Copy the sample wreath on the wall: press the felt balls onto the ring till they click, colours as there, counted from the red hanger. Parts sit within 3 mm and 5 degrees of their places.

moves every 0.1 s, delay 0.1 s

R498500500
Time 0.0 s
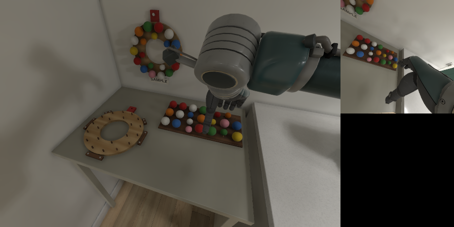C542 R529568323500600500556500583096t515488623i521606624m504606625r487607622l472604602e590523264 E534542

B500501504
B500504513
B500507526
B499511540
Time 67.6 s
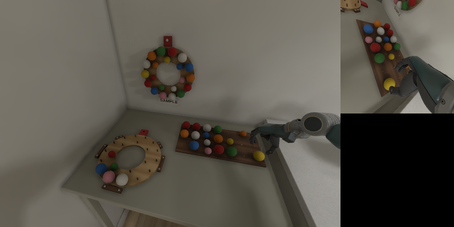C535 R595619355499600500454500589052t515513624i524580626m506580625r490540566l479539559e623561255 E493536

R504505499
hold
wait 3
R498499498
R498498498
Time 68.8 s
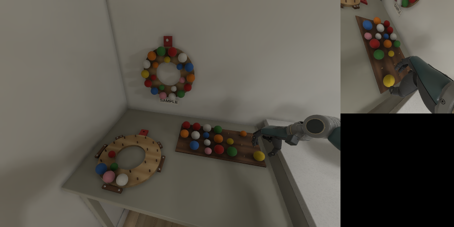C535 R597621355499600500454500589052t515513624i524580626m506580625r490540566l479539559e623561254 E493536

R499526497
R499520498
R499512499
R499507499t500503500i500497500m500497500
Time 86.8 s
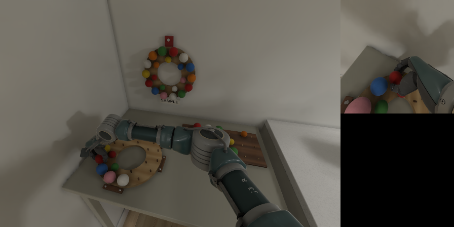C535 R424631349500600500408500538035t515522624i523571625m506571625r490543556l479541551e527578318 E493536

R501514499t505543482m499478491
Rt504539484i498479494m499480493
R501510499t503535487i497482495m500482494l500500499
R501504499t503531490i497484496m500484495
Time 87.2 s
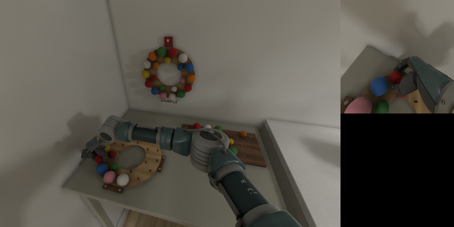C535 R423631350499600500408499538034t515523624i525571625m506572625r490543556l478542551e526579319 E493536

R501500499t502528492i498485497m500486496
R501497499t502526493i499486497
R501496499t502525493i499487497m500487496
Rt501523494i498488497m500488496
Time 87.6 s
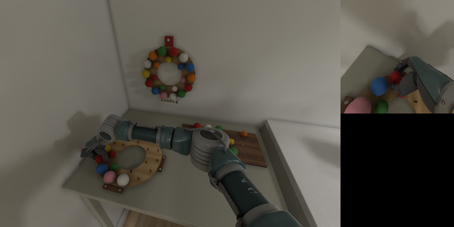C535 R424631349500600500408500538035t516522624i524571626m506572625r490543556l478542551e527578318 E493536

Rt501521494i498489497m500489496
Rt501523494i498488497m500488496
Rt502526493i498486497m500487496
Rt501522494i499488497m499489496
R501500499t500508499i500496499m500496499
R500502499t500499500i500501500m500501500
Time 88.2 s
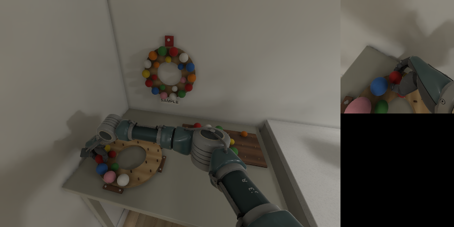C535 R424630349500600500408500538035t516522624i524571625m506572625r490543556l478542551e527578318 E493536

Rt500499500i500501500m500501500
Rt500498500i500502500m500502500
Rt500498500i500502500m500502500
R500499499t500494500i499505500m500505500r500499501l500499501
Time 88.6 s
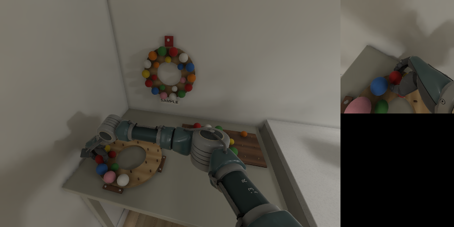C535 R424631349500600500408500538040t516519625i524574626m506575626r490543556l478542551e527578318 E493536

R500493499t500494500i499506500m500506500r500499504l501497503
R501484499t499495500m500504500l500499504e502490502
R505474500t499498500i500502500r500499507l501499503e506484504
R511468503500502500500l501499505
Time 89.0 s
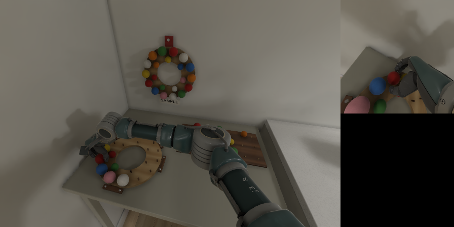C535 R425627349500600500408500538052t515513625i523580626m506580626r490541560l478540554e527577318 E493536

R521472507500505500500r500499505l501499504
R531480512500507500500r500500502l500500504
R542490516500508500500r500500501
R548495518500509500500
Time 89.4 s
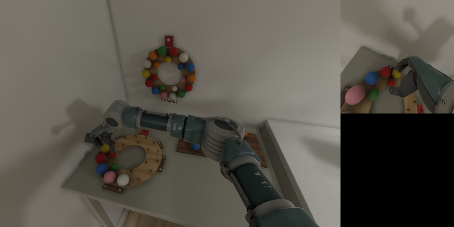C535 R434617353500600500411500545053t515513625i523580626m506580626r490540566l479539559e535571320 E493536

R552498519500509500500e542497499
R552499520500509500500e540498497
R552499520500508500500e539498495
R552501520500508499500e537500493
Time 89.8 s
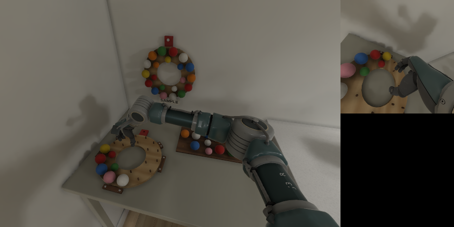C535 R455616362499600500417499556053t515513625i523580626m506580626r490540566l478539560e551570320 E493536

R552500520500509499500e535498492
R551499520500509500500
R551499520500509500500
R551500520500508500500
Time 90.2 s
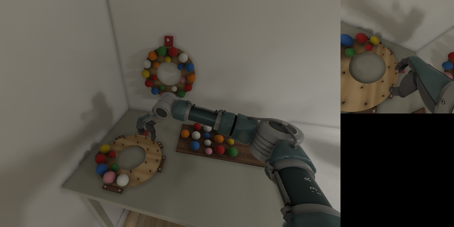C535 R476616370499600500424499565053t515513625i523580626m506580626r490540566l478539560e566569316 E493536

R551500519500509499500
R552499519500509499500e525497489
R552499520500509500500e524498488
R552499520500509500500e522499488
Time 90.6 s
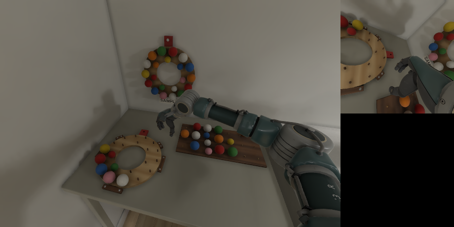C535 R497616379500600500433500574053t515513625i523580626m506580626r490540566l478539560e578569311 E493536

R551500520500509500500e519499489
R551500520500508500500e517497490
R552499520500508500500e515499490
R552499520500509499500e513500490
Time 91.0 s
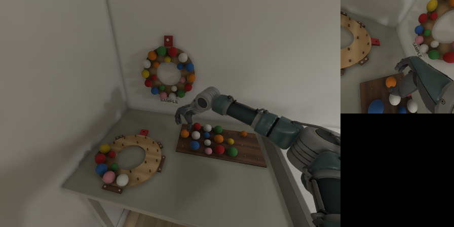C535 R517616388499600500442500581053t515513625i523580626m506580626r490540566l478539560e587568307 E493536

R551499520500509499500e509501493
R550500519500509500500e508500494
R545502517501509500500
R539504514501509499500
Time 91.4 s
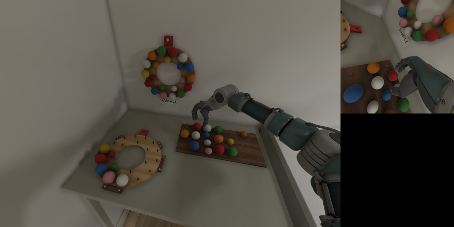C535 R538617396499600499453500588053t515513625i523580626m506580626r490540566l478539560e591568303 E493536

R527509510500507499500
R517512507500505500500
R508509503
hold
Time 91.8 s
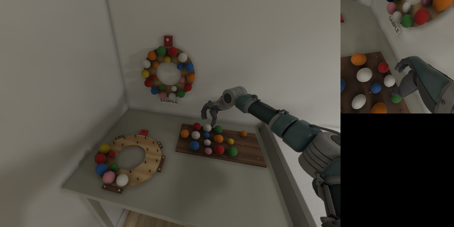C535 R549621401500600499461500592053t515513625i523580626m506580626r490540566l478539560e592569303 E493536

hold
hold
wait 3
R498499498
hold
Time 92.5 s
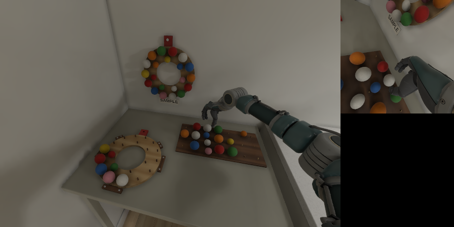C535 R549621401500600500461500592053t515513625i523580626m506580626r490540566l478539560e592570302 E493536

hold
hold
R499510498
R499521498
R500526498
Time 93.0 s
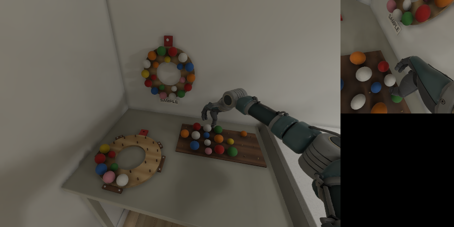C535 R549623400500600500461500592053t515513625i523580626m506580626r490540566l478539560e592570302 E493536

R500520499
R499512499
R499506499t500503500i500497500m500497500
R499502499t500505500i500495500m500494500
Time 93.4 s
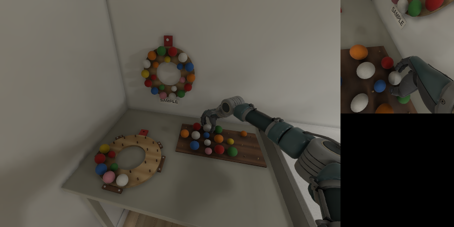C535 R549631400500600500461500592053t515513625i523580626m506580626r490540566l478539560e591574302 E493536

Rt500505500i500495500
R499500499t500505500i500495500m500494500
Rt500504500i500495500
Rt500504500i500497500
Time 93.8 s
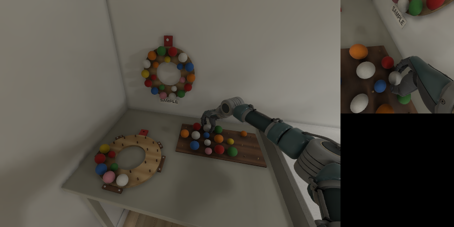C535 R549632401500600500461500592040t515519625i523574626m506573626r490540566l478539560e591574302 E493536

R499498498t500506499i500497499m500497499l501500499
R499492498t501512498i500495499m500494498r500500497l501500497
R499483498t502517496i499492498m500492497
R494470497r500500497l501500497e501486502
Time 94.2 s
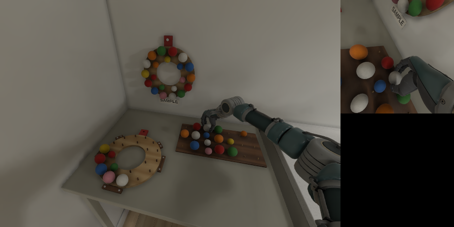C535 R549630400500600500461500592037t515521624i524573625m506572625r490540564l479539558e591574302 E493536

R486464496t501517496i499490498m500490497r500500497l501500498
R474468494500499500500l500500498
R462480491500497500500r500500497l500500498
R450490489500496500500l500500498
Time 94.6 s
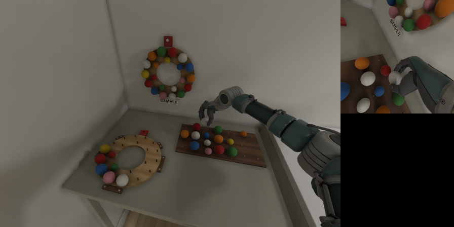C535 R542619399500600500460500592036t515521624i524572625m507571625r490540561l479539555e591569303 E493536

R443494488500496499500t501516497m499491498r500501497l500501498
R439497487500497499500i499492499m499492498l500501498e478498515
R439499486500497500500t501515497r500501498e477496515
R439500486500496500500t501513497i499493499m500493498l500501499
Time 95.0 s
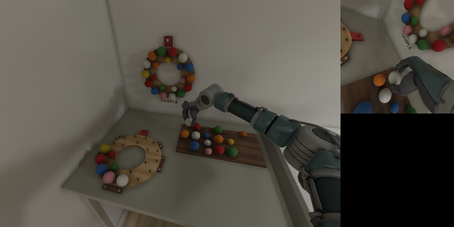C535 R520617394501600500456500590036t515521624i524572625m506571625r490541558l479540552e585568307 E493536

R439499487500496500500t501511498i499494499m500495499r499501499l500501499
R439499487500496500500t500509499i499495499
R439500487500497500500t500508499m500496499r500501499
R439500486500497500500i500496499
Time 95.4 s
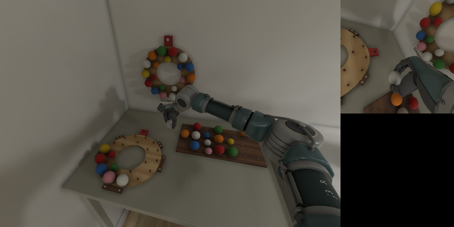C535 R496616389500600500451500587037t515520625i524572626m506571626r490542557l478541551e574568314 E493536

R439500486500497500500t501507499m500497499r500501500l500500501e459500513
R440499487500496500500i500497499r500500501e458498511
R439499487501496500500e456498509
R439499487501497500500t500510498i499496499m500496498e453499507
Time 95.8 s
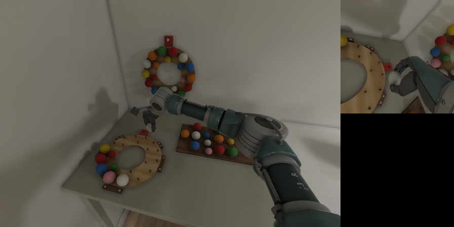C535 R472616384500600500447501585037t515520625i524572625m506571626r490542557l478541552e558568319 E493536

R439500487500497500500t500512497i499494499m500494498e450501504
R440499487500497501500t501514497i499493499m500493498r500501499l501500499e449499502
R441500486500496501500t501517497i499491499m500492498
R446501488501496500500t501518496i499491498
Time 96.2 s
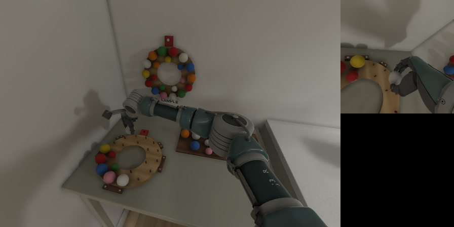C535 R448616379500600500443500582036t515521624i524572625m506571625r490543557l478541552e539567320 E493536

R454504489501497500500
R467508492501498500500t501515497i499492498
R479509495500498500500t501514497m500493498r499500499
R490506498t501513498i499493499
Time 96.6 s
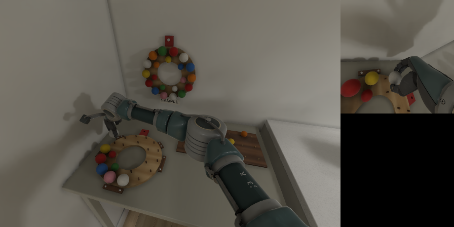C535 R432619376501600500440500580036t515521624i524572625m506571625r490543556l479541551e522568318 E493536

Rl500501500
R500500498
Rt501513498i499494499m500494499
Rt501511498m500495499
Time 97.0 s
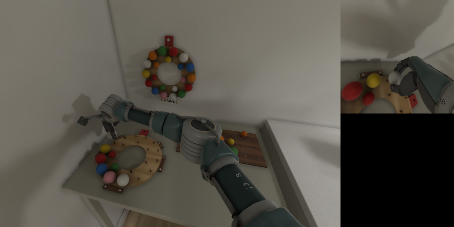C535 R430620375500600500439500579036t515520624i524572625m506571625r490543556l478542551e519569318 E493536

Rt501510498i499495499
Rt501509499m500496499
R501500499t501508499i500496499l500499500
Rr500500501l500499501
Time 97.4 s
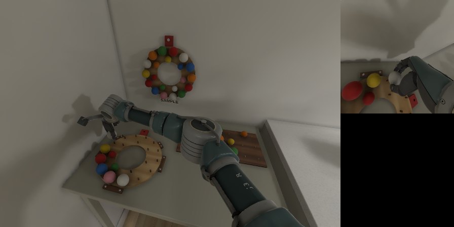C535 R430620375500600500439500579037t515520625i523572625m506571626r490543556l478542551e519569318 E493536

hold
Rt501509498
Rt501510498i499495499l501500500
Rt501511498r500500499
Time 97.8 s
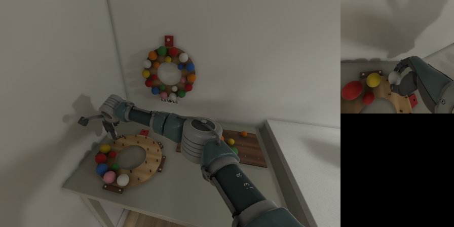C535 R430620375500600500439500579037t515520624i524572625m506571626r490543557l478541552e520569318 E493536

R500504499t501514498i499493499m500494498
R499511499t501515497i499492499m500493498
R499517499l500501499
R499517499t501513498i499493499
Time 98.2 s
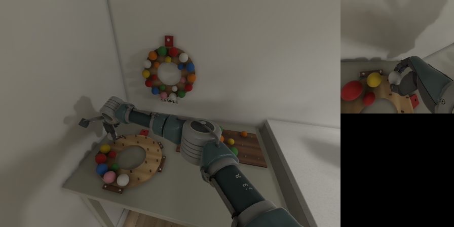C535 R430623376500600500439501579036t515521624i524572626m507571626r490543556l478541551e519570317 E493536

R500514499t500511498i499494498m500495498
R500513499t500509499i499495499m500496499
R500512499t501519496i499490498m500491497r500500501l501499501
R500512499t503534489i498483496m499484494r500500502l501499502
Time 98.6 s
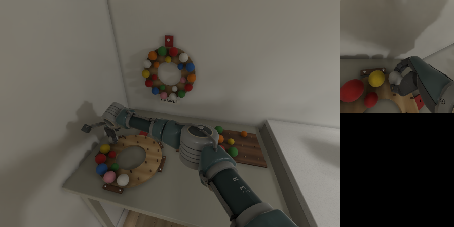C535 R430629376500600500439500579037t515520625i523572625m507571625r490543556l478542551e518574317 E493536

R500511499t505545481i498477493m499478491r500500501l501499501e498502498
R501512498t505544482m499480492r500500499e497503499
R501513499t505542483i498478493l500501499
R500513499t504538485i497480494m499482493
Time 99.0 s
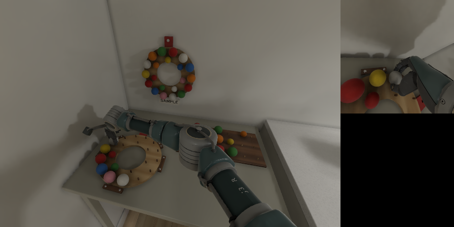C535 R429631376500600501439499579034t515522624i524571625m506570625r490543557l479541552e517575317 E493536

R500509499t503534488i497483495m499484494r500501499
R500504499t503530490i498485496m500486495
R501499499t503528492i499486497m500487496
R501496499t503527492i499487497m500488496
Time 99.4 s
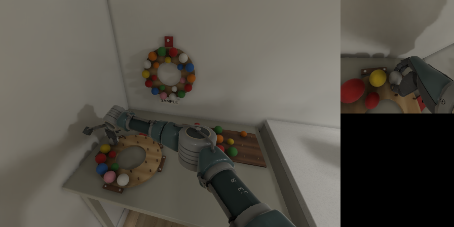C535 R429631376500600500439500579035t515521624i524571625m506570625r490543556l478542551e517575317 E493536

R500495498i498487497
Rt502526493
Rt502525493i498488497
hold
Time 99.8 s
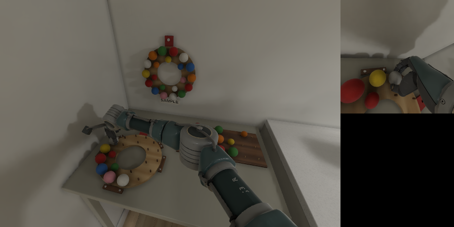C535 R430630375500600500439500579035t515521624i524571625m506570625r490543556l478542551e518574316 E493536

hold
R501500499t502521495i499490498m500491497
R501502499t500507499i500497499m500497499
Rt500499500i500501500m500501500
R500500498t500499500i500501500m500501500
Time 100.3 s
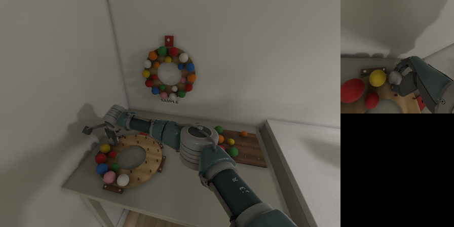C535 R430631376500600500439500579036t515520624i524572625m506571625r490543556l478542551e519574316 E493536

Rt500498500i500502500m500501500
R500498498t500498500i500502500m500502500
R500492498t500495500i500505500m500505500r500499501l500499501
R501484499t500499500i500501500m500503500r500499502
R506475499t500501500m500501500r500500503l500500503
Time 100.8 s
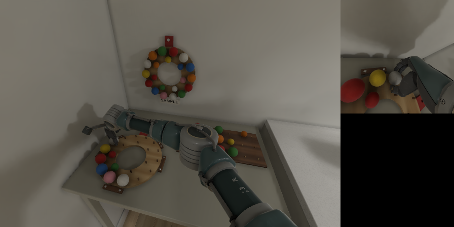C535 R430630375500600500439500579044t515517624i524576625m506575625r490543556l478542551e518574317 E493536

R513470500500501500500m500498500r500499504l501499505
R524473500500504500500t500502500l500499503
R535480502500506500500m500499500r500497504l501498504e534489507
R547490503500507500500r500498504e544494506
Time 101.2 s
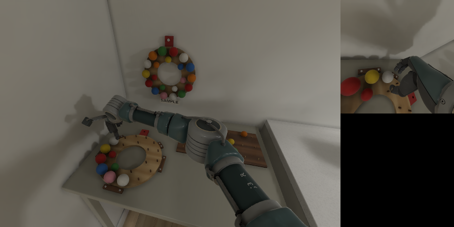C535 R435619376500600500441500581043t515518624i524575625m506575625r490542561l478540556e525569319 E493536

R555495504500507500500r500499504l501499503e549497504
R559498504500507500500r500500502e553499500
R560499504500506500500r500501502e552500497
R559499504499506500500e549501494
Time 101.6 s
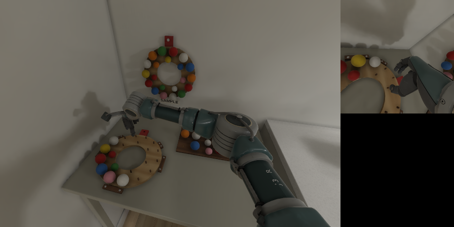C535 R455617378500600501449499586042t515518624i524575625m506575625r490540565l479539559e544567320 E493536

R558500504499506499500e545500492
R558500504499507499500e544501489
R558500504500507500500e543501487
R559499504500507500500e542499485
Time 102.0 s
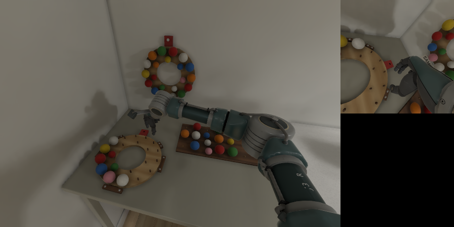C535 R479616380500600500457500590042t515518624i524575625m506575625r490541566l479539559e564567317 E493536

R558499504500507500500e539497484
R558499504500507500500
R558499504500506500500
R559499505500506499500
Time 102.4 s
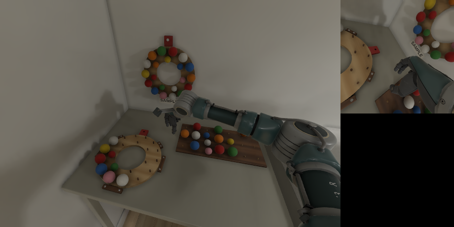C535 R503616383500600500466499594042t515518624i524575625m506575625r490541566l479539559e580566311 E493536

R559500504500507499500
R558500504499507500500
R558499504500507500500e527496478
R558498505500507500500
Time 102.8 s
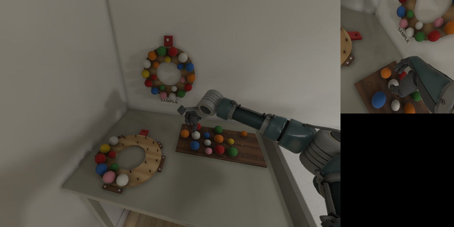C535 R527616385500600500475500597042t515518624i524575625m506575625r490541566l479539559e593567302 E493536

R558499504500507499500
R558500504500506500500
R559499504500506500500
R559499504500507500500
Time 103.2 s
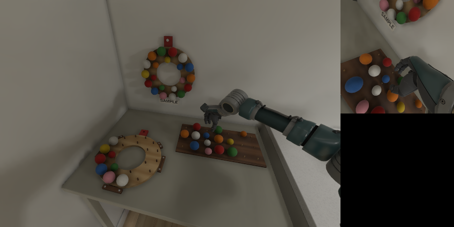C535 R550617388500600500484500599042t515518624i524575625m506575625r490541566l479539559e602566294 E493536

R558499504500507499500e512496486
R558499504500507499500
R557499504500507500500
R551502503501507500500
